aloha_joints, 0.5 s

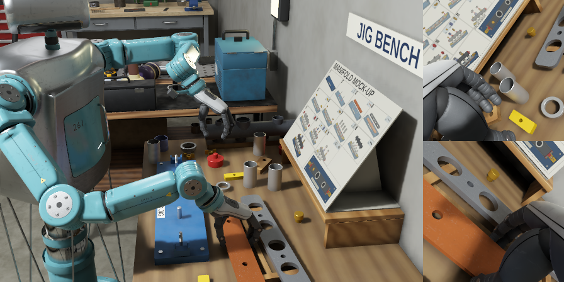R joints 53 25 -37 77 43 -66 0, 631 -188 23, 3 1 -100, 90 44 3, 51, tips 15 15 125, 20 81 125, 4 81 125. L joints 98 40 -89 120 54 -85 82, 497 127 160, 1 0 -100, -100 -1 -1, 39, tips 15 -20 124, 21 -74 125, 4 -74 125. Torso joints 307. Base. Camera 809 -1063 713, -24 87 -43, 97 26 -1
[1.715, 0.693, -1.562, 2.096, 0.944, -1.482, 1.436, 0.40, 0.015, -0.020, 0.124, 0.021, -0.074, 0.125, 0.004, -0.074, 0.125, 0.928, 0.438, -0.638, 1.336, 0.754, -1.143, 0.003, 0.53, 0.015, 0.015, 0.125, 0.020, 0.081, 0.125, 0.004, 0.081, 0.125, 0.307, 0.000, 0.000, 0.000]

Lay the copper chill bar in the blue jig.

[1.715, 0.695, -1.562, 2.100, 0.943, -1.483, 1.438, 0.41, 0.015, -0.019, 0.124, 0.021, -0.074, 0.125, 0.004, -0.074, 0.125, 0.942, 0.447, -0.631, 1.370, 0.756, -1.178, 0.021, 0.38, 0.020, 0.067, 0.103, 0.020, 0.044, 0.114, 0.005, 0.059, 0.119, 0.307, 0.000, 0.000, 0.000]
